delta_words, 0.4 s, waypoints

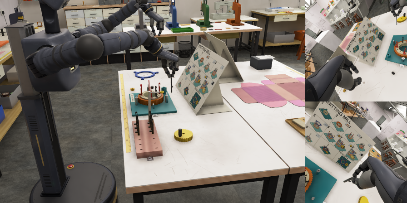R 75 418 1221, 7 100 1, 97 -7 21, 0, tips 15 38 124, 16 53 126, 7 45 64, -10 42 58, -22 41 52. L 17 311 1699, 0 100 0, -89 0 46, 5, tips 16 -32 124, 16 -61 125, 6 -44 74, -9 -40 65, -21 -39 59. Base. Camera 629, -1 41 91, 100 3 0

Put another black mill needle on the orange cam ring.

R left 37 down 5 away 87 tipaway 1 ccw 31t501507498i501493497m500500500r500500500l501499501 L right 0 close 1t500500500i500500499m500500500r500500500l501500500 B500500500
